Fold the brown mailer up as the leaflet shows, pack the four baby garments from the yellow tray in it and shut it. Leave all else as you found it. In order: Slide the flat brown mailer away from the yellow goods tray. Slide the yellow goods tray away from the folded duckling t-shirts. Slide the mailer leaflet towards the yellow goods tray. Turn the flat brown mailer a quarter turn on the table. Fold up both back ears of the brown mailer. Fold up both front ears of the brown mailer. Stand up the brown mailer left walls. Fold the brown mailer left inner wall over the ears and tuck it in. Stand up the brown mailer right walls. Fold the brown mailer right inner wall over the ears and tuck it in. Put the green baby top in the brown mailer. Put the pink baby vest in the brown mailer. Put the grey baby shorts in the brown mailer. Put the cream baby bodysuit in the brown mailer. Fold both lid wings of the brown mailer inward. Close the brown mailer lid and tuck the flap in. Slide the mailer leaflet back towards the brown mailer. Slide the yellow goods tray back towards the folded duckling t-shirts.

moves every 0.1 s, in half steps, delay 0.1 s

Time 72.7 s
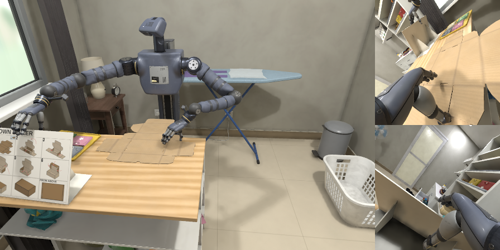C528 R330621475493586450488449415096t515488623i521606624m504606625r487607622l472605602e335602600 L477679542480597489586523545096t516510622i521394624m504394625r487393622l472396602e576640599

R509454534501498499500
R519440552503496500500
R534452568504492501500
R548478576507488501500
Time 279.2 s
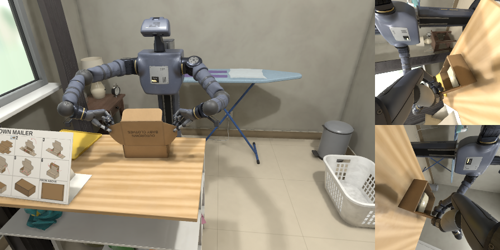C528 R403641511572561467541501591003t515537625i524554626m506556626r490540566l478539559e355593579 L485641506424561477528499404002t515463626i524448626m506445626r490460566l478461559e550626563

Rt500507498i500498499m500499499 Lt500493498i499503499m500502499
Rt501514496i499497499m500498498r500500497l501501498 Lt501488495i499505498m500503497r500500498l501500499
Rt501519494i499496498m500496497 Lt502482494i498507498m499505496r500500497l501499497
Rt501516495i498494498m499494497r500500497l501500497 Li498507497m499506496
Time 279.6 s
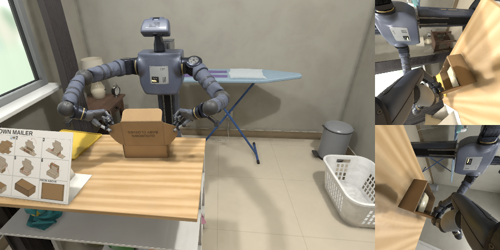C528 R403641511572561467541501591000t515540624i524553625m507555625r490541564l479540558e355593579 L484641506424561477528499404000t515461624i524448625m506445625r490460564l479461558e550626563

Ri498493497r500500497l500500498 Li498508497m499507497r500500497l501500497
R501500504l500500498 L499500504500498500500r500500497l500500498
R503500516500510500500t502514495r500500497l500500498 L497500517500488500500l500500498
R508500531500524500500e438474550 L496500531500476500500m500506497r500500497l500500498
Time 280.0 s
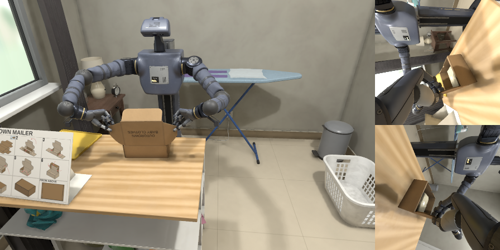C528 R403641512571561465543501590000t515540624i523552625m506555625r490540561l479540555e352592581 L484641507425561475531499405000t515461625i524449625m506446625r490460561l479460555e552628565

R515500540500532500500r500500497l500501498 L491500540500468500500
R521500539500534500500 L483500542500466502500r500499497l500499498
R528498533502536498500r499501497l500501498 L477500539502464502500e550514550
R534498530502536498500 L470500534502464502500
